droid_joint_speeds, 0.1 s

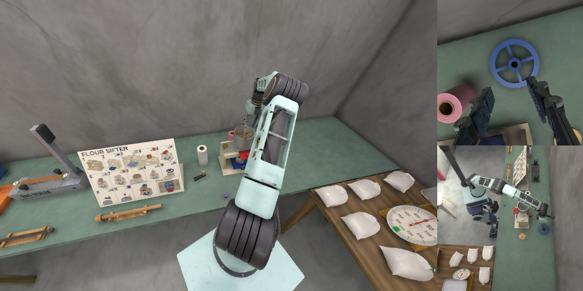R joints 56 58 22 61 -18 57 -18, 519 -469 129, 13 -3 -99, -32 -95 -1, 52. Torso joints 371. Base. Camera -12 93 727, 59 -36 -73, -52 -85 0

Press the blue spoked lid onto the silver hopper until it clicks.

[-0.01, 0.38, 0.03, -0.35, -0.04, -0.08, -0.35, 0.62, 0.000, 0.000, 0.000, 0.00]
